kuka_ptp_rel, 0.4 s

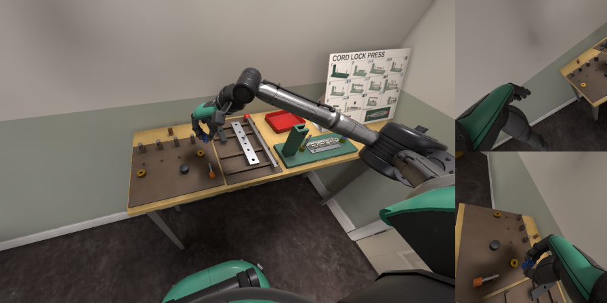R joints 64 49 -59 110 66 -63 7, 515 -91 104, 2 1 -100, 68 73 2, 10, tips 15 35 125, 24 59 126, 6 60 125, -10 42 59, -22 40 54. L joints 94 101 -41 129 101 -91 32, 351 349 370, 0 -1 -100, -100 0 0, 96, tips 15 12 123, 21 -106 124, 4 -106 125, -13 -107 122, -28 -104 102. Torso joints 221. Base. Head -18 42. Camera 144 -26 480, 60 -23 -77, -31 -95 5

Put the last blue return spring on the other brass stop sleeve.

R: PTP_REL {A1 -3.78, A2 15.99, A3 6.50, A4 8.59, A5 3.08, A6 0.83, A7 7.49}
R: GRIP(0.0)
